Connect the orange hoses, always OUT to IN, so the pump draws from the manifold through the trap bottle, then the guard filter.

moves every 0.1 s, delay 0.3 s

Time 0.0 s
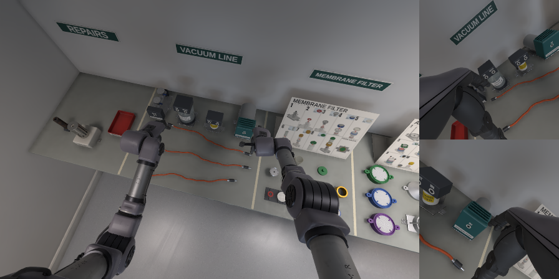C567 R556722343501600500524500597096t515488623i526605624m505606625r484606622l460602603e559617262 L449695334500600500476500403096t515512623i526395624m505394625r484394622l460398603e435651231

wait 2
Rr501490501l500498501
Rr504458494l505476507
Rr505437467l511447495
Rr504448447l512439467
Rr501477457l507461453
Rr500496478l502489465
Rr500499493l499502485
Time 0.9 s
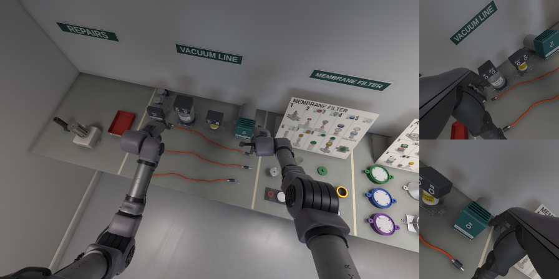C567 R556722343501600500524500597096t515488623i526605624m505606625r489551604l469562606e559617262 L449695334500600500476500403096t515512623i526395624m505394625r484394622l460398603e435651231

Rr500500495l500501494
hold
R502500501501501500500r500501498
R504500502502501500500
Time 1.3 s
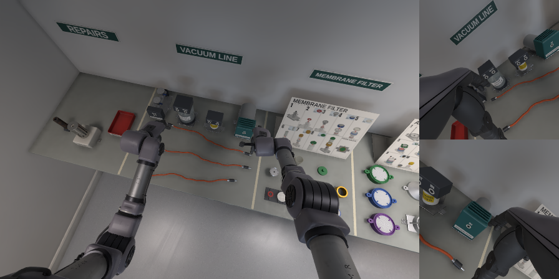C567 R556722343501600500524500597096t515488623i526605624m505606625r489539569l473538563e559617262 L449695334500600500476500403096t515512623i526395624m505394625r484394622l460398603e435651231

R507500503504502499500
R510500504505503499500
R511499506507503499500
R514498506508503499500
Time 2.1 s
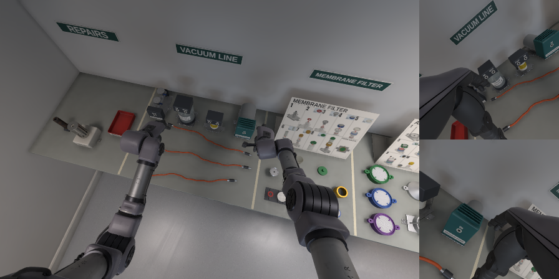C567 R563722347503599513530487594096t515488623i526605624m505606625r489540566l473538560e561620259 L449695334500600500476500403096t515512623i526395624m505394625r484394622l460398603e435651231

R517494506513500502500e504512489
R516493505513499503500e505512488
R515492503512498504500e504513486
R514492501511496506500e504513485
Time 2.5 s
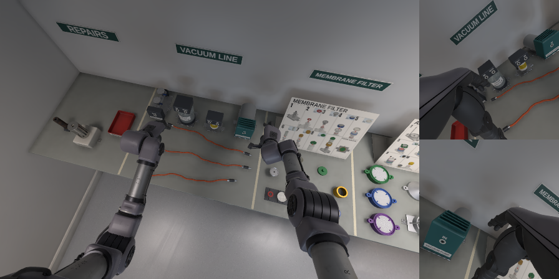C567 R570720351502595531533470589096t515488623i526605624m505606625r489540566l473538560e563624255 L449695334500600500476500403096t515512623i526395624m505394625r484394622l460398603e435651231

R513493498510495507500e505513484
R512494494507494507500e505514483
R511496490504493508500e505513483
R511496487502492509500
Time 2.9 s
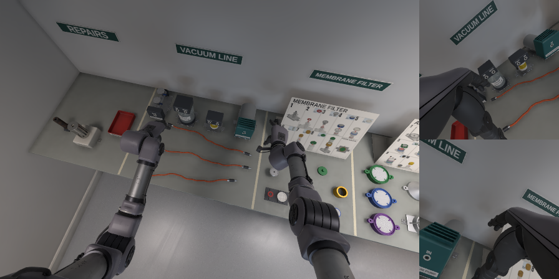C567 R576716352493588547532457584096t515488623i526605624m505606625r489540566l473538560e565629249 L449695334500600500476500403096t515512623i526395624m505394625r484394622l460398603e435651231

R512499483498493509500
R514500479494494508500
R516502476491495507500
R518503474489497507500
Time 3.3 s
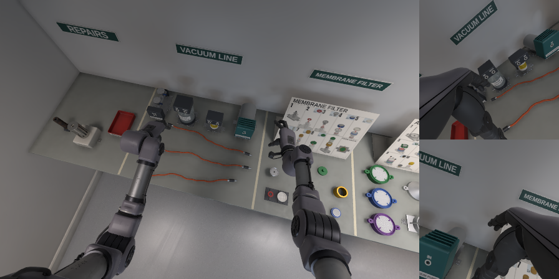C567 R580714348477583550528456586096t515488623i526605624m505606625r489540566l473538560e567635241 L449695334500600500476500403096t515512623i526395624m505394625r484394622l460398603e435651231

R522503472486500506500
R525502471484503504500
R528501470483507502500
R530499471483510500500
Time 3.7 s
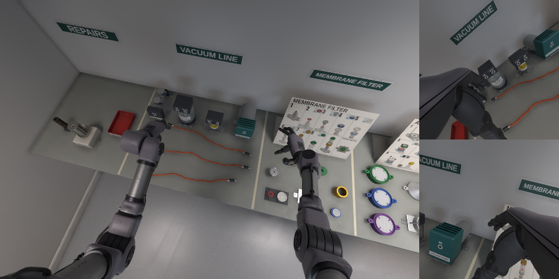C567 R587715336465587536526472592096t515488623i526605624m505606625r489540566l473538560e569639233 L449695334500600500476500403096t515512623i526395624m505394625r484394622l460398603e435651231

R531496471484513499500
R534493472485515497500
R535490472486517495500
R534487474489519494500
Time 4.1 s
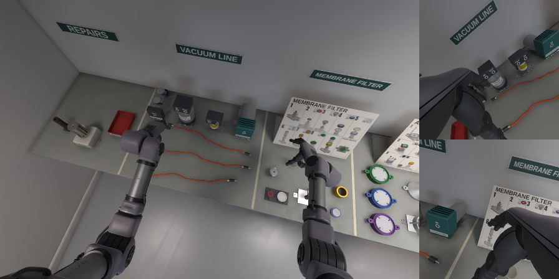C567 R600715323466592517537497593096t515488623i526605624m505606625r489540566l473538560e571643224 L449695334500600500476500403096t515512623i526395624m505394625r484394622l460398603e435651231

R532485476491520493500
R531483478493520492500
R529480480496520491500
R527480481498518491500
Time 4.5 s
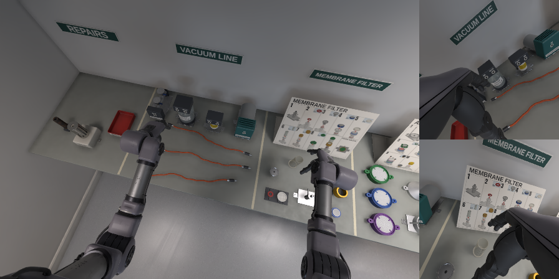C567 R615710310476597507561509579096t515488623i526605624m505606625r489540566l473538560e573645217 L449695334500600500476500403096t515512623i526395624m505394625r484394622l460398603e435651231

R524480483499517491500
R520480485500516492500
R517481488501514492500
R514484490501511493500
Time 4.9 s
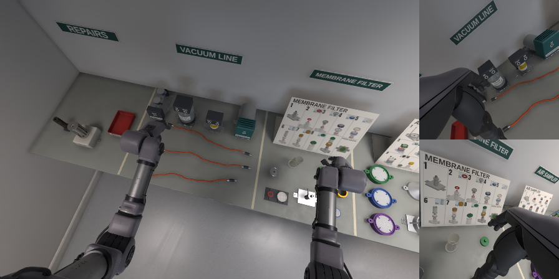C567 R628702301491599507581504558096t515488623i526605624m505606625r489540566l473538560e574646211 L449695334500600500476500403096t515512623i526395624m505394625r484394622l460398603e435651231

R511486492502509495500
R508489494502507496500
R505494496501504497500
R502497498500502498500
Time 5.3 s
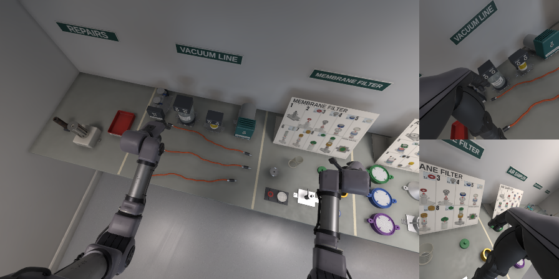C567 R636694296503600509591493541096t515488623i526605624m505606625r489540566l473538560e575646208 L449695334500600500476500403096t515512623i526395624m505394625r484394622l460398603e435651231

hold
hold
hold
B501503504
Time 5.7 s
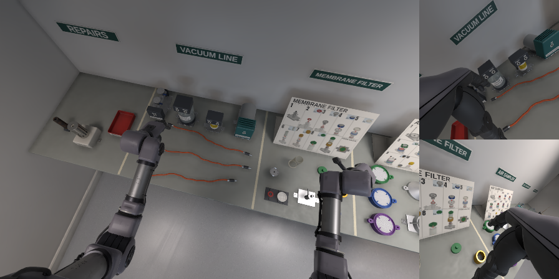C567 R638691295508599510593489535096t515488623i526605624m505606625r489540566l473538560e575646207 L449695334500600500476500403096t515512623i526395624m505394625r484394622l460398603e435651231

B502511514
B503520526
B505529536
B506537547
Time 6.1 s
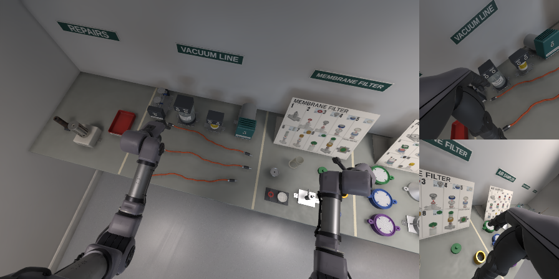C567 R638691295508599510593489535096t515488623i526605624m505606625r489540566l473538560e575646207 L449695334500600500476500403096t515512623i526395624m505394625r484394622l460398603e435651231

B507544556
B507549562
B508554570
B508557574
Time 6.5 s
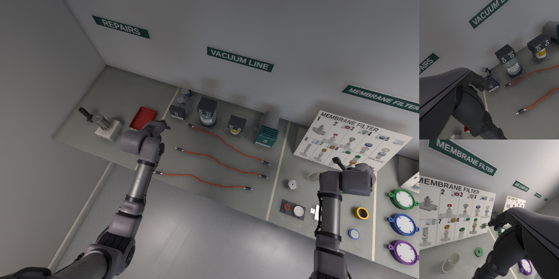C567 R638691295507599510593489535096t515488623i526605624m505606625r489540566l473538560e575646207 L448695334500600500476500403096t515512623i526395624m505394625r484394622l460398603e435651231

B508559576
B508561577
B508560577
B508558575
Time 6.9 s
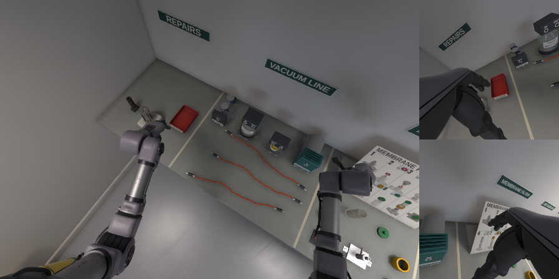C567 R638691295508599510593489535096t515488623i526605624m505606625r489540566l473538560e575646208 L449695334500600500476500403096t515512623i526395624m505394625r484394622l460398603e435651231

B507554570
B507551565
B506544556
B506537547
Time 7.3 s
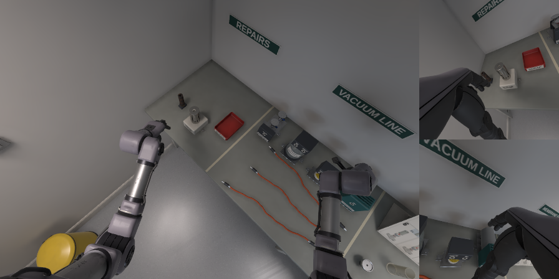C567 R638691295508599510593489535096t515488623i526605624m505606625r489540566l473538560e575646208 L449695334500600500476500403096t515512623i526395624m505394625r484394622l460398603e435651231

B505529538
B504522529
B502512516
hold
